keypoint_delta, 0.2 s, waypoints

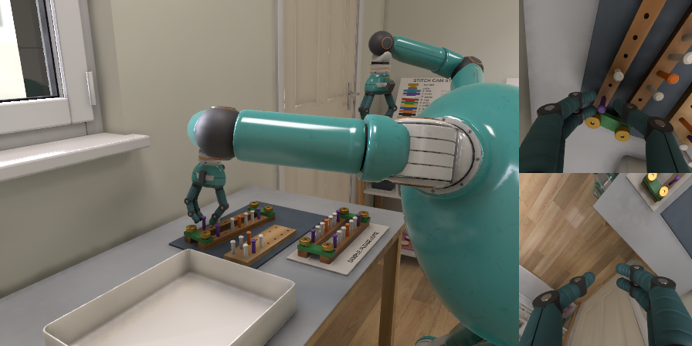R 363 193 1261, 1 100 0, -97 1 -23, 29, tips 0 -24 145, 12 23 147, -12 23 147. L -146 389 984, -12 99 -2, 93 10 -36, 22, tips 0 19 146, 12 -21 147, -12 -20 146. Base. Camera 445, -1 27 96, 100 2 0

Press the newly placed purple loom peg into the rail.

R499500499496500499505500502t500501500i500499499m500500500 L465475503523497504531505501t500500500i500502500m500501500 B500500500
